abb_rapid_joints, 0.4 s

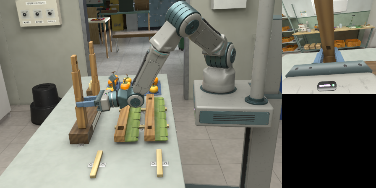R joints -64 55 -34 118 35 -60 15, 627 276 155, 99 11 -8, 11 -99 0, 35. Torso joints 582. Base. Camera 211 1263 581, 16 -92 -36, -99 -15 -5
MoveAbsJ [-64.4,55.2,-34.0,117.9,35.2,-59.6,15.4], vmax, fine, tool0;
g_MoveTo 34.6;
Set_torso [582.2];
Set_base [0.0,0.0,0.0];

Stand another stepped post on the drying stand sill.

MoveAbsJ [-63.8,56.5,-33.1,117.3,34.9,-58.6,15.7], vmax, fine, tool0;
g_MoveTo 0.0;
